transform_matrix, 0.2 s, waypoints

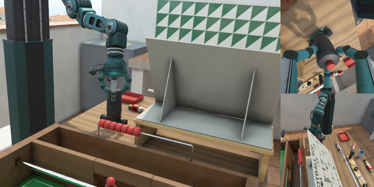R 592 -79 138, -20 22 -96, -62 72 30, 55, tips 0 -35 152, 30 17 152, -32 19 152. Camera 1301 -855 480, -57 76 -31, 79 62 6
matrix: -0.755 -0.625 -0.197 0.592 -0.655 0.723 0.220 -0.079 0.005 0.295 -0.955 0.138; gripper: 0.055; thumb: 0.000 -0.035 0.152; index: 0.030 0.017 0.152; middle: -0.032 0.019 0.152

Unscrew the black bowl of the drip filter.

matrix: -0.892 -0.434 -0.128 0.592 -0.453 0.850 0.269 -0.078 -0.007 0.298 -0.955 0.138; gripper: 0.057; thumb: 0.000 -0.037 0.152; index: 0.031 0.018 0.152; middle: -0.032 0.018 0.152
